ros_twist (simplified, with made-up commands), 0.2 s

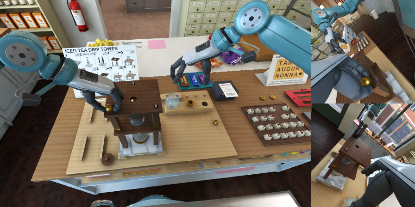R 466 -159 1122, 0 0 -100, 26 97 0, 90, tips 15 -7 124, 23 96 127, 7 100 125. L 388 111 1104, 0 -2 -100, -14 99 -2, 20, tips 16 -31 123, 24 -66 125, 6 -64 125. Base. Camera 118 -7 1441, 63 -6 -78, -10 -100 0

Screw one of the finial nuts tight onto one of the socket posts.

right_twist: {linear: {x: 0.000, y: 0.000, z: 0.000}, angular: {x: 0.00, y: 0.00, z: 0.00}}
right_gripper: {position: 0.090}
right_thumb: {thumb_x: 0.000, thumb_y: 0.000, thumb_z: 0.000}
right_index: {index_x: 0.000, index_y: 0.000, index_z: 0.000}
right_middle: {middle_x: 0.000, middle_y: 0.000, middle_z: 0.000}
left_twist: {linear: {x: 0.007, y: -0.002, z: 0.004}, angular: {x: -0.05, y: 0.01, z: -1.80}}
left_gripper: {position: 0.004}
left_thumb: {thumb_x: 0.004, thumb_y: -0.008, thumb_z: 0.001}
left_index: {index_x: -0.003, index_y: 0.006, index_z: 0.000}
left_middle: {middle_x: 0.000, middle_y: 0.010, middle_z: 0.000}
cmd_vel: {linear: {x: 0.000, y: 0.000}, angular: {z: 0.00}}
